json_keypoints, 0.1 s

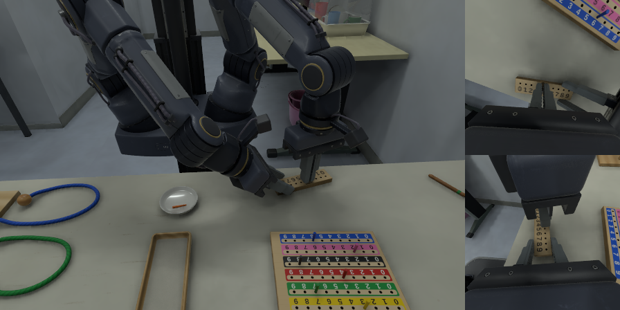R 494 189 18, -10 75 -65, 99 14 0, 34. L 495 243 30, -1 0 -100, 21 -98 0, 3. Camera 898 23 409, -80 12 -59, 17 98 -3
{"right": {"points": [506.1, 98.8, 96.1, 466.9, 185.6, 18.2, 520.7, 193.0, 18.3]}, "left": {"points": [496.3, 243.6, 150.0, 497.9, 232.1, 30.0, 493.0, 254.9, 30.1]}}

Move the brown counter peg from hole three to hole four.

{"right": {"points": [505.9, 99.2, 95.4, 483.6, 188.2, 17.4, 503.4, 190.9, 17.4]}, "left": {"points": [495.9, 244.0, 152.2, 497.1, 234.0, 32.2, 492.8, 253.8, 32.2]}}
